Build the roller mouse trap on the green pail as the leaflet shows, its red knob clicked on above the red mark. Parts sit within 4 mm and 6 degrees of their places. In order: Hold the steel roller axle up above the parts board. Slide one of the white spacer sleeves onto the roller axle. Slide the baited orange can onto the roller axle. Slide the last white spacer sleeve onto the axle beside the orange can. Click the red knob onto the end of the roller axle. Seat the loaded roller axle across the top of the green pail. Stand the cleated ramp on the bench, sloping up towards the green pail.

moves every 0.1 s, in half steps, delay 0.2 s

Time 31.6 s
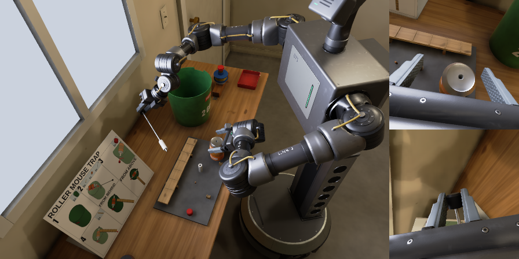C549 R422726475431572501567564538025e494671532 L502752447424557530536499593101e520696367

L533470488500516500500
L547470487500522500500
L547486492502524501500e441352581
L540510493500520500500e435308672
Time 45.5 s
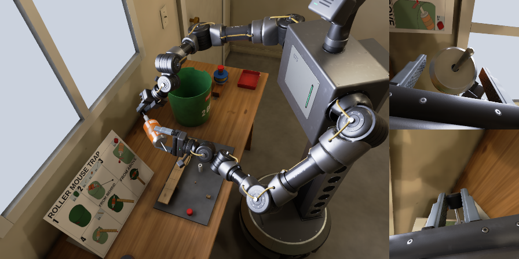C549 R422726475430572501567564538025e494672533 L442724435406488532515401508092e543726362

L515500496
L530502491500500500460e511504479
L553506483497500501460
L566508478493502501460
L567512481485504500466
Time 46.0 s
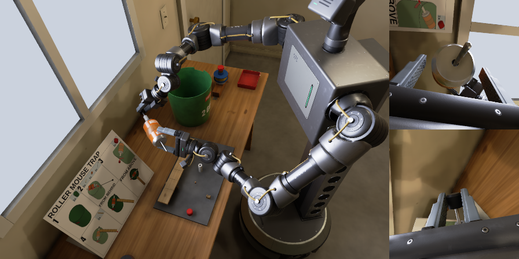C549 R422726475430572501567564537025e494672533 L448725434406489532515402509084e546727358

L556514485478506500500
L546518489470510500500
L540522493465512500500
L538526492465512500500
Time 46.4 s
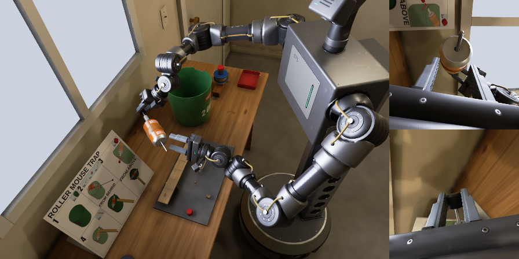C549 R422726475430572501567565538025e494672533 L459727431407493536515403519050e550728351

L542530494465510500500
L544534493465510500500e508482462
L545536495465512500500
L544540493463512500500
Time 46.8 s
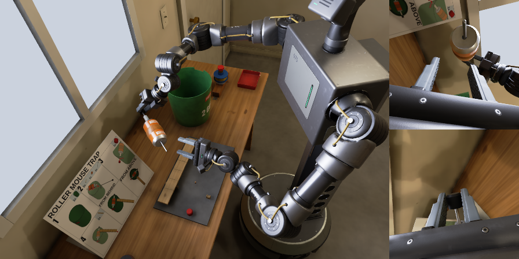C549 R422726475430572501567564538025e494672533 L467733429410503544518411542050e552726341

L546544494463510500500
L546546494463510500500
L545546495466510498500
L544546495465512500500
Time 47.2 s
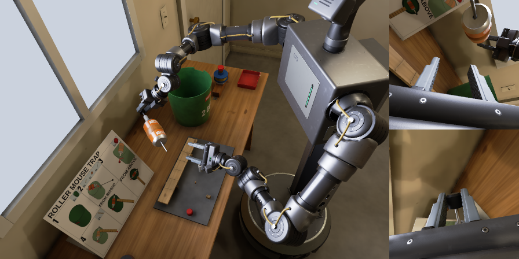C549 R422726475430572501567564538025e494672533 L478742428414516548522426564050e555723334

L543548497465512500500
L538548497463510500500
L536548498464510498500
L534548497464512498500e495494496
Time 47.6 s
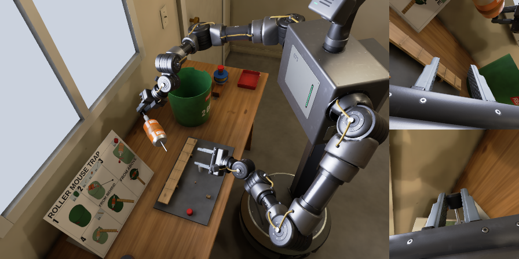C549 R422726475430572501567564538025e494672533 L485751427417527549527442577050e557722331

L529546497465512500500e493494497
L525542498465510500500
L522540500463510500500
L515538500463510500500
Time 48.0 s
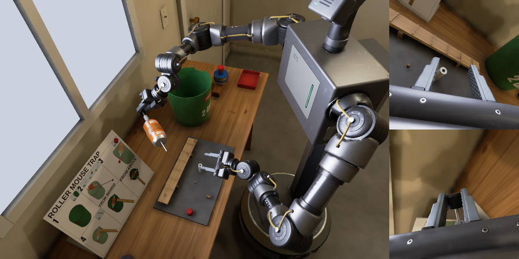C549 R422726475430572501567564538025e494672533 L491760426421539547533462586050e557722330

L511536500465510500500
L504530502466510498500
L498522504468510499500
L497516503475508498500
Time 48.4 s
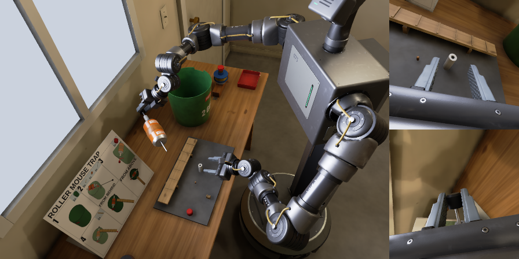C549 R422726475430572501567564538025e494672533 L494769426425552540540488591050e554721333

L499512502483506499500
hold
L500502500
hold
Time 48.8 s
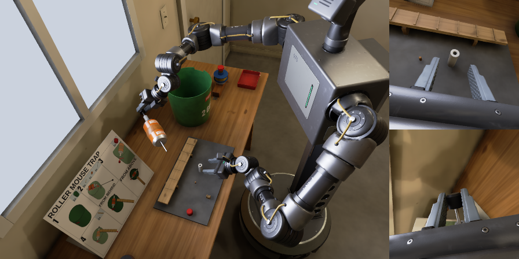C549 R422726475430572501567564537025e494672533 L494771427426557537544499590050e551720335

hold
L500500500498500499500
hold
hold
hold
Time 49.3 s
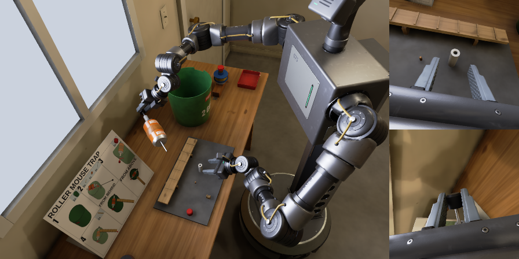C549 R422726475430572501567564538025e494672533 L493771427427557536544500590050e551720335

L497502501
L491506505
L483514508
L477520512
L475524513
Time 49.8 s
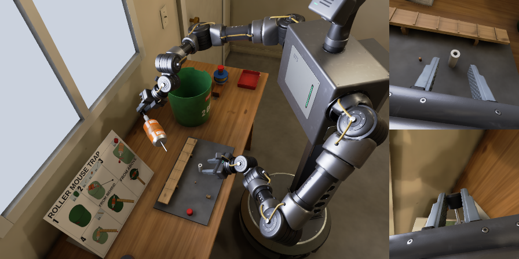C549 R422726475430572501567564538025e494672533 L492773427426557536544500590050e550720336

L472522514502498501500
L473522512
L475520513
L479516508
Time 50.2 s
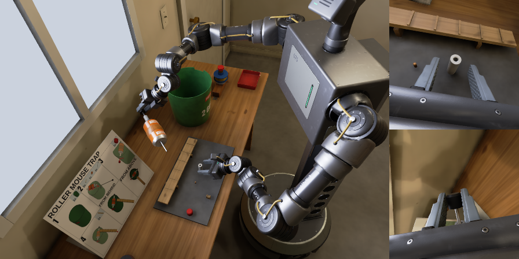C549 R422726475430572501567564538025e494672533 L487777430426557536543499590050e549721340

L487510505
L495504502
hold
L500500500
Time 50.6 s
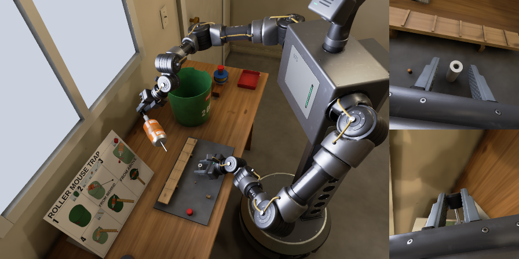C549 R422726475430572501567564538025e494672533 L483780432426557536543499590050e547722343

L500500500500500500462
hold
hold
hold
hold
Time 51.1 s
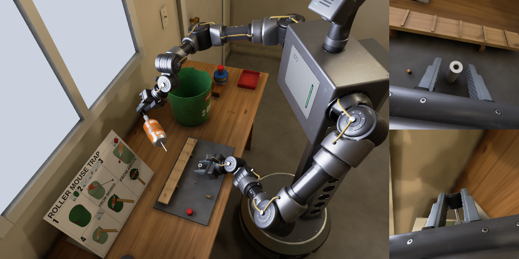C549 R422726475430572501567564538025e494672533 L483780432426557536543499590036e547722344

hold
hold
L500500500500500500493
L500500500500500500504
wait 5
L500492500
L500480500
L500464500504500500500
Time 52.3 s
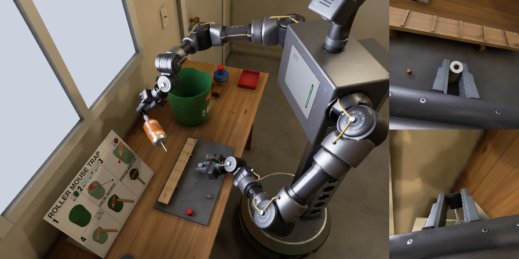C549 R422726475430572501567564538025e494672533 L483780432426557536543499590017e547722344

L499452497508498501500e493482482
L498442495519492502500
L494438493527490503500
L492440488533488503500
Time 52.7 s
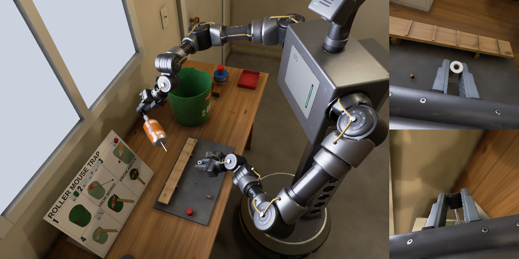C549 R422726475430572501567564538025e494672533 L483771431425554538541494591017e546719340

L490440483534486506500
L489444476536486507500
L486444472537486505500
L482446466537486505500
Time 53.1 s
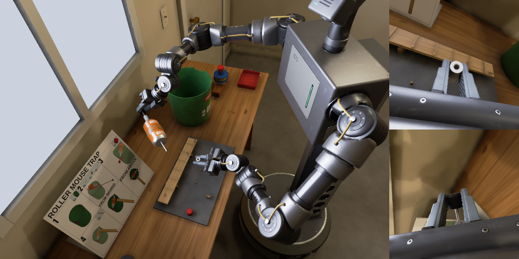C549 R422726475430572501567564538025e494672533 L481760429421544542534476591017e549719336

L480448465537486505500
L480452461537486505500
L478454460537486505500
L477454457537486505500e515496480
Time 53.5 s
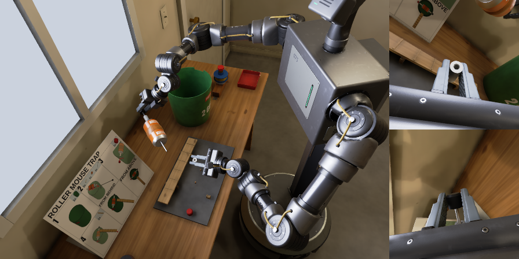C549 R422726475430572501567564538025e494672533 L477749422415531544527454584017e554719330

L477458457535486504500
L474460459535486504500
L473462460537486505500
L474466463537486505500
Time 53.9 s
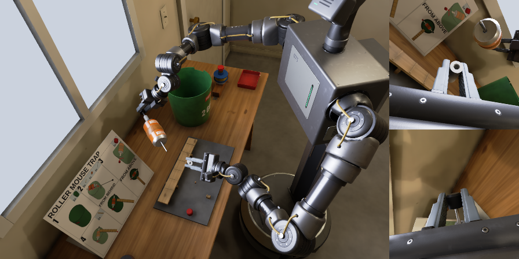C549 R422726475430572501567564538025e494672533 L472739412410516541520432570017e558719326

L474466465537486505500
L473470467537486505500
L473474471535486504500
L473476477535484504500
